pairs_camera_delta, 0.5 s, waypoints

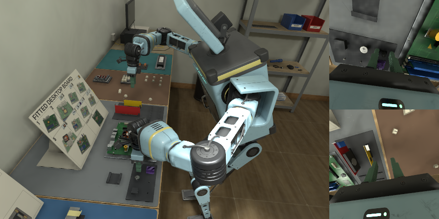R -188 -154 1309, -7 82 57, 7 -57 82, 36. L -108 242 935, -6 82 57, 7 -56 82, 29. Base. Camera 764, 7 -82 -57

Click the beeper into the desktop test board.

R: position x=+0 y=+0 z=+0 | L: position x=+0 y=+0 z=+0 grip=-29 | base forward=+0 left=+0 turn_left=+0.0
